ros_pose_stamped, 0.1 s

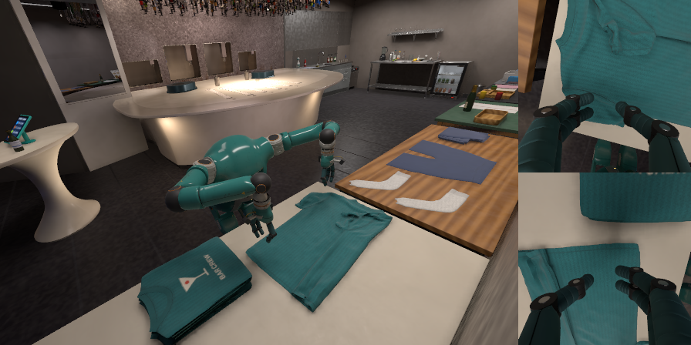R 528 -228 150, -1 -1 -100, -100 -5 1, 30, tips 0 -24 145, 12 23 146, -12 23 146. L 461 247 161, 8 1 -100, 26 -97 2, 30, tips 0 24 145, 12 -23 147, -12 -23 147. Base. Camera 1054 -628 788, -70 53 -48, 63 77 -6
right_pose: {position: {x: 0.5278, y: -0.2284, z: 0.1499}, orientation: {x: 0.723, y: -0.691, z: 0.000, w: 0.004}}
right_gripper: {position: 0.0296}
right_thumb: {thumb_x: 0.0000, thumb_y: -0.0239, thumb_z: 0.1451}
right_index: {index_x: 0.0115, index_y: 0.0228, index_z: 0.1463}
right_middle: {middle_x: -0.0115, middle_y: 0.0227, middle_z: 0.1462}
left_pose: {position: {x: 0.4612, y: 0.2465, z: 0.1614}, orientation: {x: 0.991, y: 0.131, z: 0.041, w: 0.002}}
left_gripper: {position: 0.0303}
left_thumb: {thumb_x: 0.0000, thumb_y: 0.0242, thumb_z: 0.1454}
left_index: {index_x: 0.0115, index_y: -0.0230, index_z: 0.1466}
left_middle: {middle_x: -0.0115, middle_y: -0.0232, middle_z: 0.1466}
base: {forward: 0.0000, left: 0.0000, turn_left: 0.000}

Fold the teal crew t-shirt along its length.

right_pose: {position: {x: 0.5288, y: -0.2288, z: 0.1492}, orientation: {x: 0.723, y: -0.691, z: 0.000, w: 0.004}}
right_gripper: {position: 0.0295}
right_thumb: {thumb_x: 0.0000, thumb_y: -0.0242, thumb_z: 0.1447}
right_index: {index_x: 0.0115, index_y: 0.0227, index_z: 0.1463}
right_middle: {middle_x: -0.0115, middle_y: 0.0226, middle_z: 0.1463}
left_pose: {position: {x: 0.4621, y: 0.2462, z: 0.1609}, orientation: {x: 0.991, y: 0.131, z: 0.041, w: 0.002}}
left_gripper: {position: 0.0300}
left_thumb: {thumb_x: 0.0000, thumb_y: 0.0247, thumb_z: 0.1458}
left_index: {index_x: 0.0115, index_y: -0.0227, index_z: 0.1465}
left_middle: {middle_x: -0.0115, middle_y: -0.0238, middle_z: 0.1472}
base: {forward: -0.0379, left: -0.0018, turn_left: 0.000}
